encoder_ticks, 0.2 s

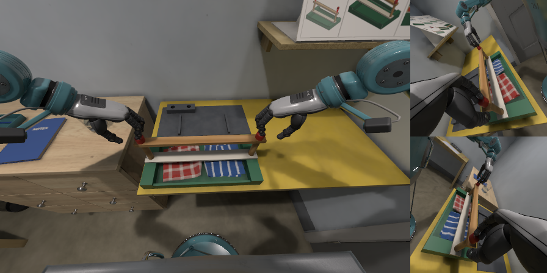R joints 103 72 -81 128 104 -60 -13, 421 -199 181, 1 2 -100, 38 93 2, 32, tips 15 23 125, 21 70 125, 4 70 125. L joints 107 72 -85 127 105 -59 -15, 422 201 181, 2 -2 -100, -37 93 -2, 31, tips 15 -24 124, 21 -70 125, 4 -70 125. Torso joints 212. Base. Head -2 52. Camera 183 -3 478, 62 -2 -79, -4 -100 0
3215,2864,1131,3500,3232,1362,1897,32,15,23,125,21,70,125,4,70,125,3261,2871,1077,3498,3244,1379,1881,31,15,-24,124,21,-70,125,4,-70,125,212,0,0,2048,2025,2640

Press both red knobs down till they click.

3233,2852,1143,3493,3245,1332,1911,35,15,23,125,22,72,126,4,74,127,3278,2860,1091,3492,3259,1346,1896,34,15,-24,124,21,-73,126,4,-72,126,211,0,0,2048,2025,2638
